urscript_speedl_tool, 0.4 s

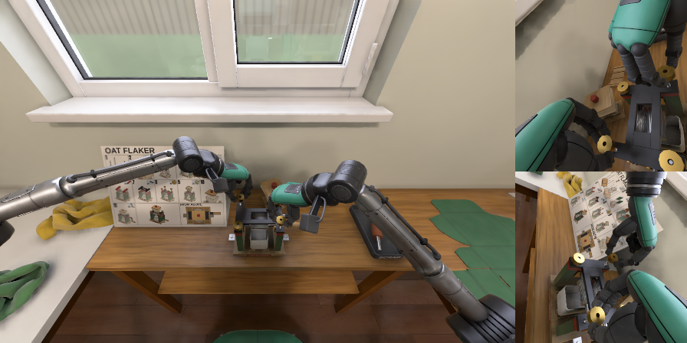R 65 404 267, 0 100 0, -79 0 61, 16, tips 15 30 124, 24 62 126, 6 60 125, -10 43 56, -22 41 51. L -55 406 350, 1 100 0, -79 0 -62, 17, tips 15 -30 124, 24 -63 126, 6 -61 125, -11 -42 56, -22 -41 51. Head 0 38. Camera 585, 0 66 75, 100 0 0

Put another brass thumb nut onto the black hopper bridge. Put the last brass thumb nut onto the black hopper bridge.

speedl(in_tool([0.001, 0.000, 0.004, 0.01, 0.01, 0.00]), a=5) # right
rq_move(251) # right
set_thumb([0.000, 0.000, 0.000]) # right
set_index([0.000, 0.000, 0.000]) # right
set_middle([0.000, 0.000, 0.000]) # right
set_ring([0.000, 0.000, 0.000]) # right
set_little([0.000, 0.000, 0.000]) # right
speedl(in_tool([-0.001, 0.000, 0.000, 0.00, 0.00, 0.00]), a=5) # left
rq_move(250) # left
set_thumb([0.000, 0.000, 0.000]) # left
set_index([0.000, 0.000, 0.000]) # left
set_middle([0.000, 0.000, 0.000]) # left
set_ring([0.000, 0.000, 0.000]) # left
set_little([0.000, 0.000, 0.000]) # left
set_head([0.00, 0.00])
